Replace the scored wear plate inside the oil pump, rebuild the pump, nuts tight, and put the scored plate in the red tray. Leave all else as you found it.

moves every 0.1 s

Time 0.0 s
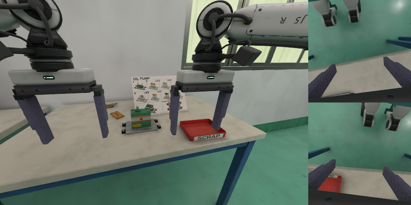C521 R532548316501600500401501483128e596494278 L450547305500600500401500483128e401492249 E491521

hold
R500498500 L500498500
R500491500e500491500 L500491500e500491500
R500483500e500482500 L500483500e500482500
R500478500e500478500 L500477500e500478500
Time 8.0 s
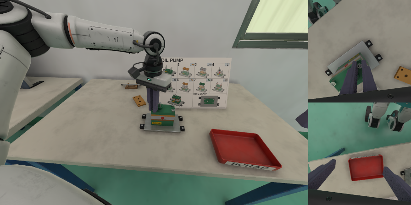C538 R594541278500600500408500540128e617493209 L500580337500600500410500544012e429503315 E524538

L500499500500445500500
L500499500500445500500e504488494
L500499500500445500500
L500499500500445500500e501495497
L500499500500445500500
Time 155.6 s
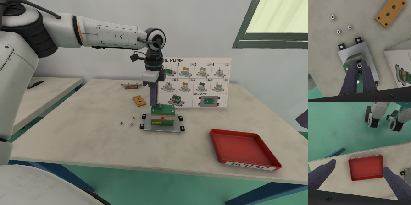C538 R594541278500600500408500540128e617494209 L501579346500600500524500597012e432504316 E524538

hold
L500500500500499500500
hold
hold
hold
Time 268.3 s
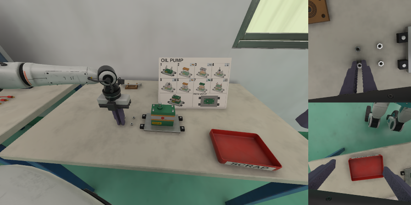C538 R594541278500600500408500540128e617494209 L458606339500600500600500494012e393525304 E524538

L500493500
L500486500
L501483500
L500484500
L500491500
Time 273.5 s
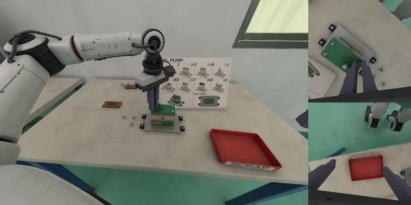C538 R594541278500600500408500540128e617494209 L500578337500600500420500440012e427518320 E524538

L499501500500555500500
L499501500500555501500e500504501
L499501500500555501500
L500501500500555500500
L500501500500551500500
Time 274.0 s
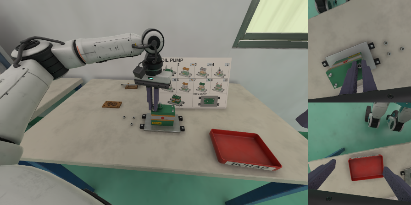C538 R594541278500600500408500540128e617493209 L500578337500600500405500530012e427521321 E524538

L500499500500531501500
L500497500500510500500
L500496500
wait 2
L500496500500500500510
L500496500500500500505
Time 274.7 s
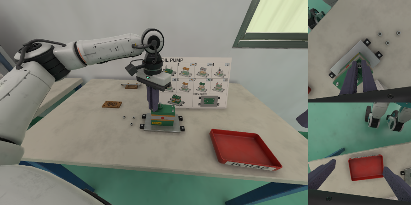C538 R594541278500600500408500540128e617493209 L500578337500600500423500563012e427522321 E524538

hold
hold
L500500499500494501500e501495499
L500498500500483501500
L500496500500469500504
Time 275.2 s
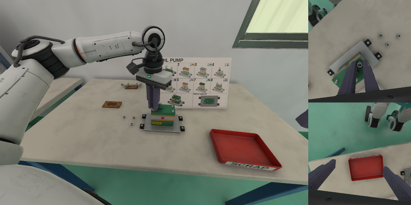C538 R594541278500600500408500540128e617493209 L500577337500600500418500557017e427520321 E524538

L499498500500456500500
L500500500500448500500
L500501500500446500500e500493498
L500500500500446500500
L500500500500446500500
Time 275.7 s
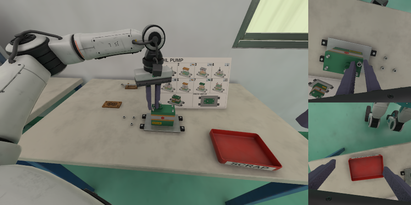C538 R594541278500600500408500540128e617493209 L500576337499600500408500462021e427517320 E524538

L500500499500445500500
L500500499500445499500e498491497
L500500500500446499500
L500500500500446500500
L500500500500446500500
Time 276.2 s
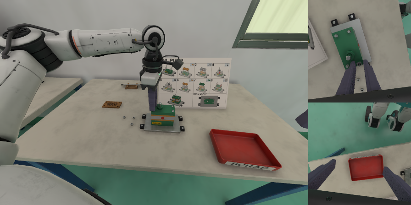C538 R594541278500600500408500540128e617494209 L500576337500600500488500401021e427514319 E524538

L501500500500446500500
L500500500500446500500e500492497
L500500500500446500500
L500500500500446500500
L500500500500445500500e500491496
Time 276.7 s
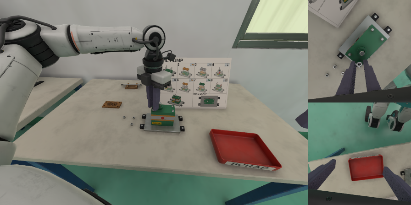C538 R594541278500600500408500540128e617494209 L500576337500600500573500431021e427510318 E524538

L500500500500445500500
L500499500500446500500
L500500500500446500500
L500500500500446500500e501489495
L500500500500446500500
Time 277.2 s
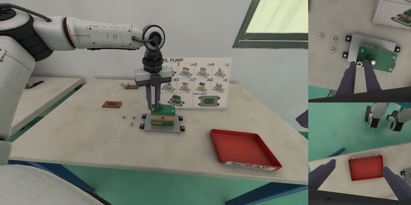C538 R594541278500600500408500540128e617493209 L500576337500600500592500539021e428505316 E524538

L500499500500446500500
L500500500500446500500
L500500500500446500500
L500502500500458500500
L500507500500480500500
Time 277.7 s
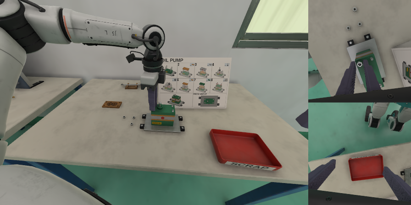C538 R594541278500600500408500540128e617493209 L500576337501600500520500598021e428501314 E524538

L500507500500495500479
L500504500
hold
L500500500
hold
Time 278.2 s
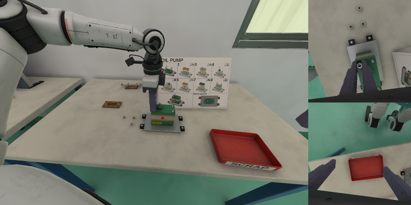C538 R594541278500600500408500540128e617493209 L500579337501600500516500599012e429501314 E524538

hold
L500500499500513500500e501499500
L500500499500537500500
L500500499500552500500
L500500499500556500500
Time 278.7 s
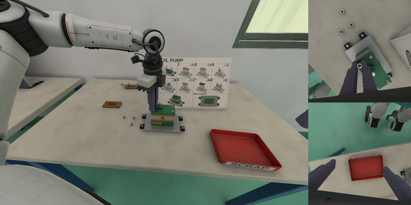C538 R594541278500600500408500540128e617494209 L500579337501600500550499586012e428503315 E524538

L500500499500557500500
L500500499500557501500e500508504
L500500499500557500500
L500500499500557500500
L500500499500557500500
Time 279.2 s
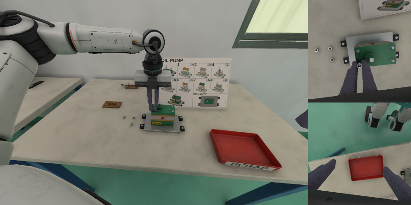C538 R594541278500600500408500540128e617494209 L500579337500600500600500496012e427509317 E524538

L500500499500557500500e499508503
L500500499500557500500
L500500499500557500500
L500500499500557500500e500506502
L500500499500557500500
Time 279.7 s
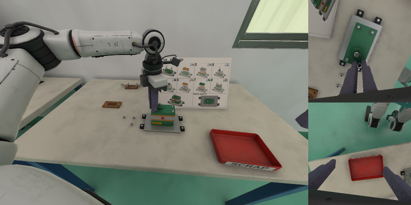C538 R594541278500600500408500540128e617494209 L500579337500600500532500405012e427513319 E524538

L500500499500557500500
L500500499500557500500
L500500499500557501500e501505502
L500500499500556501500
L500500499500556500500
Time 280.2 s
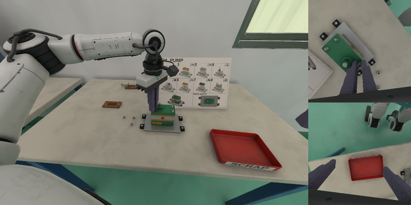C538 R594541278500600500408500540128e617493209 L500579337500600500439500421012e427517320 E524538

L500500499500557500500e499505501
L500500499500557500500
L500500499500557500500
L500500499500557500500
L500500499500556500500e500503501
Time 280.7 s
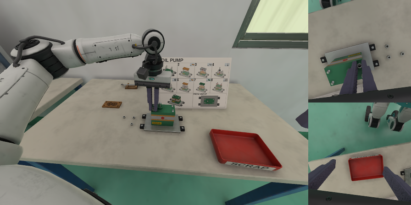C538 R594541278500600500408500540128e617493209 L500579337500600500404500529012e427521321 E524538

L500500499500543500510
L500500500500521500505
hold
hold
L500500500
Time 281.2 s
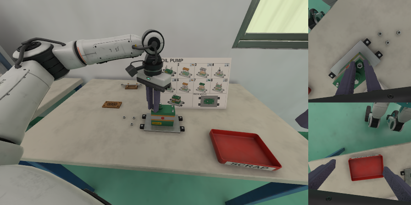C538 R594541278500600500408500540128e617494209 L500579337500600500423500564020e427521321 E524538

hold
hold
hold
L500495500500488500500
L500491500500475500504
L500493500500461500500
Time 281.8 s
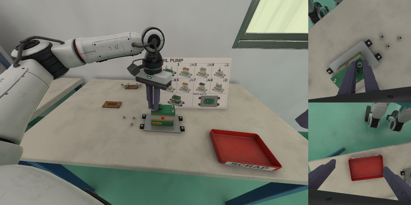C538 R594541278500600500408500540128e617494209 L500577337500600500412500548017e427520321 E524538

L499498500500451500500
L500500500500447500500e500493498
L500500500500446500500
L500500500500446500500
L500500500499445500500e500493498
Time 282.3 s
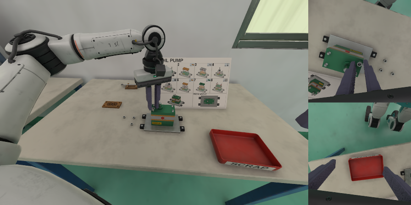C538 R594541278500600500408500540128e617494209 L500576337500600501412500452021e427517320 E524538

L500500500499445500500
L500500500500446500500
L500500500501446500500
L500500500500446500500e499490496
L500500499500446499500
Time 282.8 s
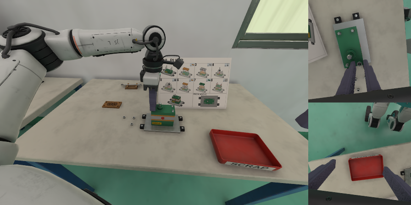C538 R594541278500600500408500540128e617494209 L500576337499600500498499400021e427513319 E524538

L500499500500446500500
L500500500500446500500
L501500500500446500500
L500500500500445500500e500491496
L500500500500445500500
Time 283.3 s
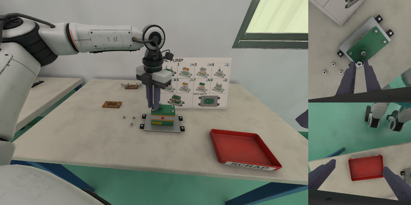C538 R594541278500600500408500540128e617493209 L500576337500600499586500448021e427509317 E524538

L500500500500446500500
L500500500500446500500
L500500500500446500500e502488495
L500500500500446500500
L500499500500446500500
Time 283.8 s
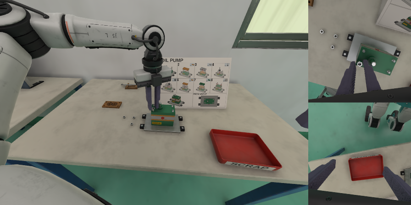C538 R594541278500600500408500540128e617493209 L500576337501600500588500548021e428504315 E524538

L500500500500446500500
L500500500500446500500
L500501500500449500500
L500505500500469500500
L500508500500490500479
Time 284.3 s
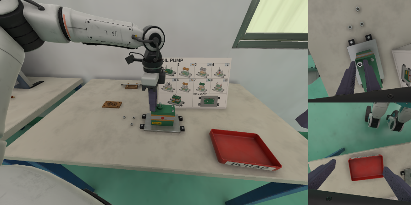C538 R594541278500600500408500540128e617494209 L500577337501600500520499598021e429500313 E524538

L500506500
L500502500
hold
L500500499500504500500
L500500499499524500500
